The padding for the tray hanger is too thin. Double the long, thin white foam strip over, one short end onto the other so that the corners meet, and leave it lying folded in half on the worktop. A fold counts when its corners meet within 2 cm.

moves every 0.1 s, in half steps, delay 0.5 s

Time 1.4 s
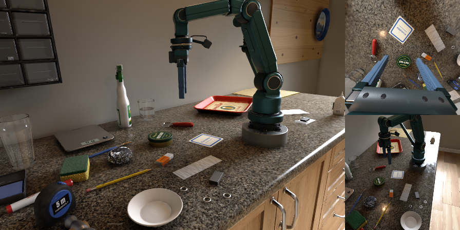C516 R507537432500600500487500401080

hold
R502508489500506500500
R505522469500514500500
R509536450500524500500
R510548434500534500500
R511556422500540500500
R514562412500544500500
R515566406500546500500
R516568404498548501500
R516568404498550501500
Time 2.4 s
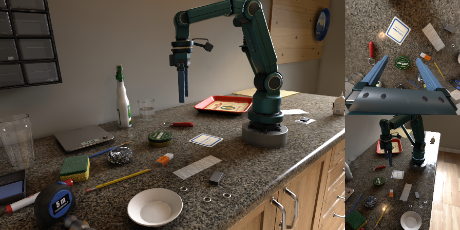C516 R508541427500600500477500403080

R517568403497550500500
R517566405497548500500
R516564411497546500500
R513558418498542501500
R512552426498538501500
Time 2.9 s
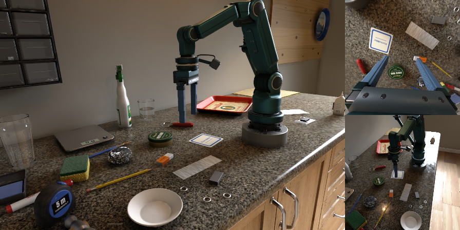C516 R511554409500600501449501414080

R509540443500528500500
R506524464
hold
hold
hold
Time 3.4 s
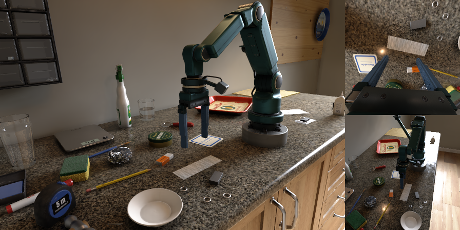C516 R514566392500600500426500432080

hold
R501522502498502501500
R501542502
R501554502
R500550500
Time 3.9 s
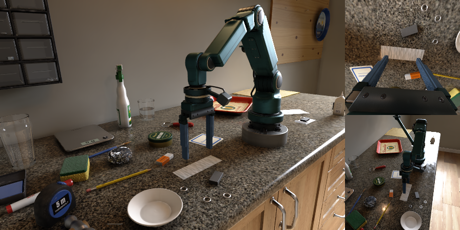C516 R515569388500600501422500438080

R500538500
R500528500
hold
R500510500500500500460
R499504498500500500460
R498504497500500500490
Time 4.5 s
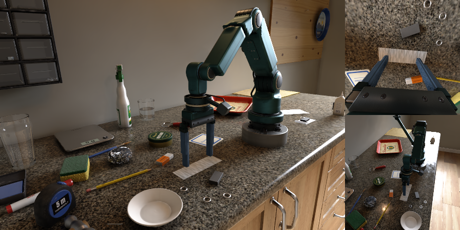C516 R515576388500600500421500439080

R498504497500500500490
R499504498500500500490
R500504500500500500490
R500504500500500500490
R500504500500500500490
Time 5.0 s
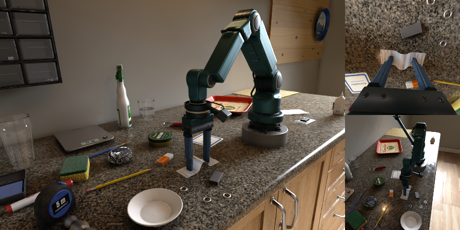C516 R515578388500600500421500439055

R500502500500500500490
R500500500500500500490
R501494502500500500490
R501476502500500500490
R500456500500500500490
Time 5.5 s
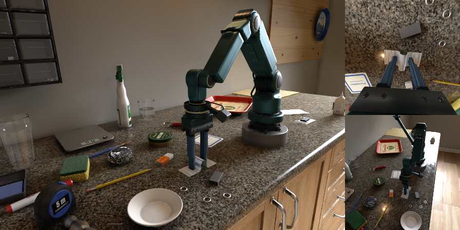C516 R514578388500600500421500439027

R500436500500500500491
R500428500500500500492
R500442500
R500466500500500500495
hold
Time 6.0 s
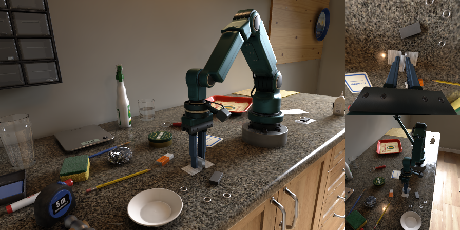C516 R515577388500600500421500439016

R500496500
hold
hold
R491500491495494503500
R483502483489486505500
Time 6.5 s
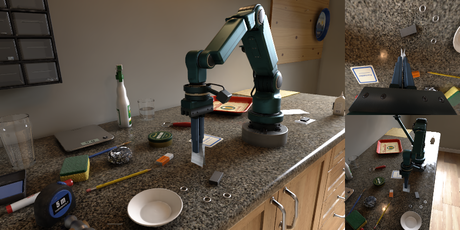C516 R514566388500600500421500439002

R473502475484478509500
R469502470481474511500
R464502466479470515500
R461502461475468517500
R459502458474464518500
R459502458474464518500
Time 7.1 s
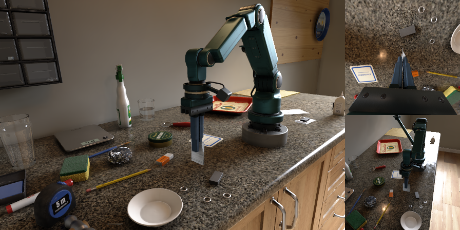C516 R513566386498600497423497436002

R457502457474462518500
R457502457472462519500
R459502455471462518500
R460500457473464517500
R462500460474466516500
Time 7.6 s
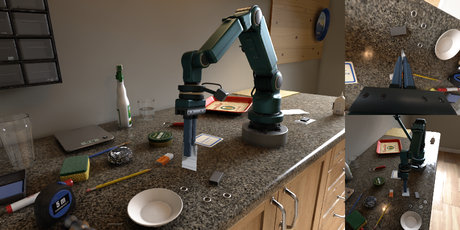C516 R506567380491598481439480423002

R466500462475468517500
R470500467479470515500
R475502471480474514500
R481518484487482509500
R490536497
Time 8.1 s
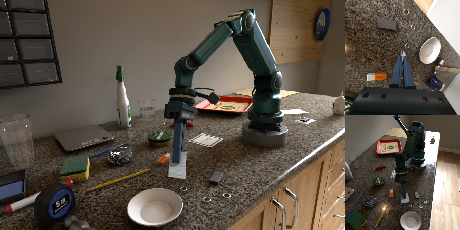C516 R498567371488591461462459417002

R497548507504496499500
R501548512515498497500
R503538508527498493500
R503528505536500492500
R500518500540500491500
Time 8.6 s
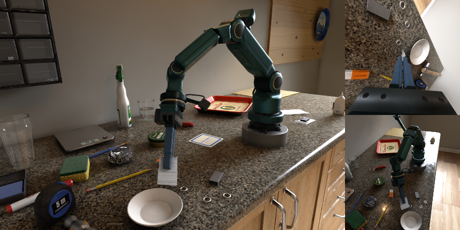C516 R493569366488584448480447418002

R498512497543500492500
R497510495543500492500
R497508495543500492500
R498506497541502493500
R498504497537502494514
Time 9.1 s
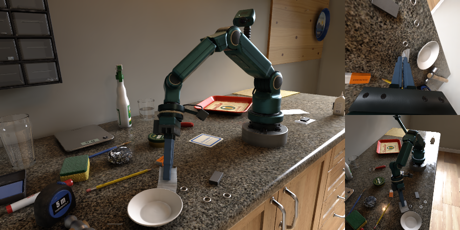C516 R494576367492591459480458411002

R498504501528502495500
R501502504521500495526
R502500510515500497500
R502500510510500498522
R502500510507500500500
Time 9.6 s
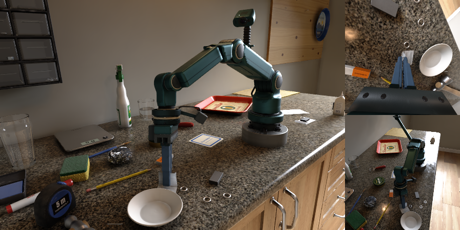C516 R493578366498599486479485403002

R500500507504500499516
hold
R501500502
hold
hold
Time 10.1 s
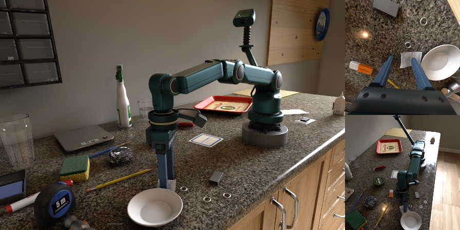C516 R494578367500600499478499402059

hold
hold
R500498500
R500494500
R500488500
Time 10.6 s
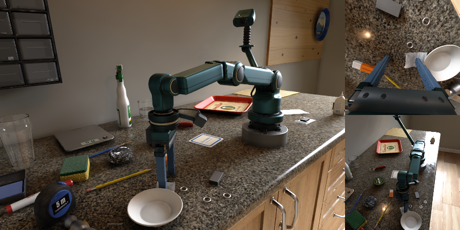C516 R494578368500600500478500402075

R500482500
R500474500
R502466503
R506450505
R512432511500500500505
R521410520
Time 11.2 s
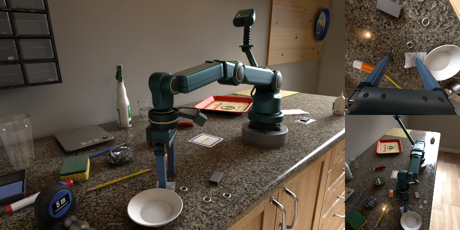C516 R494577368500600500478500402075

R531392527
R537388532
R541396535
R531428527
R520460518
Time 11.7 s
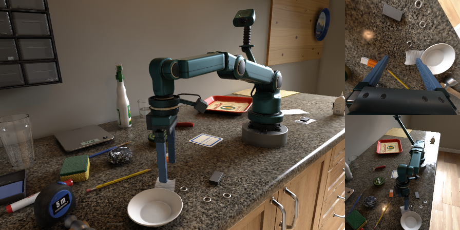C516 R495567369500600500478500402080

R510484508
hold
hold
hold
hold
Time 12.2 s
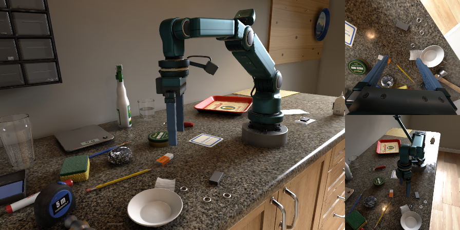C516 R501549375500600500478500402080

hold
hold
hold
hold
hold
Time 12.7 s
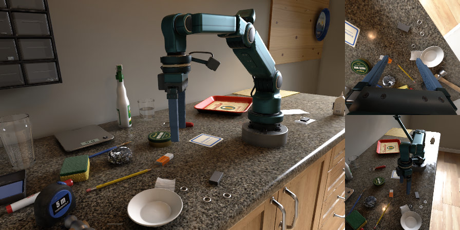C516 R502549375500600500478500402080

hold
hold
hold
hold
hold
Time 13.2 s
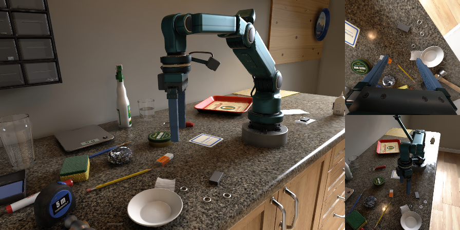C516 R502549375500600500478500402080

done
